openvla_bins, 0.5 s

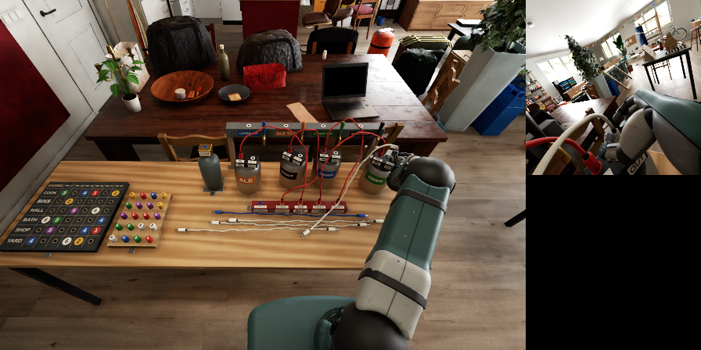R 576 -92 1023, -10 -45 89, 99 -8 7, 13, tips 18 27 107, 18 67 108, 7 43 74. Base. Camera 949, 0 -65 -76

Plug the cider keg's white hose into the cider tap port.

106 169 80 96 144 102 38 128 128 128 128 128 128 128 128 128 128 128 128
